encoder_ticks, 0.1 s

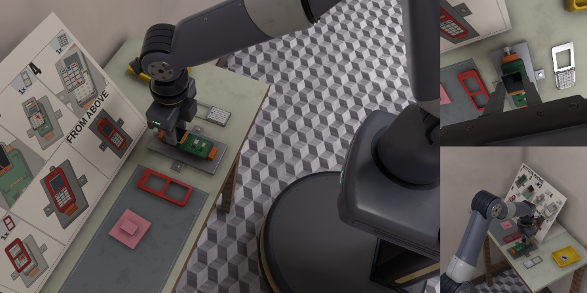R joints -19 44 77 0 59 20, 534 167 63, -1 0 -100, -1 -100 0, 33. Torso joints 467. Base. Camera 305 514 698, 18 -47 -86, -92 -39 3
1829,2546,2927,2053,2721,2274,33,467,0,0,2048

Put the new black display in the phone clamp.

1833,2558,2936,2049,2702,2271,23,467,0,0,2048
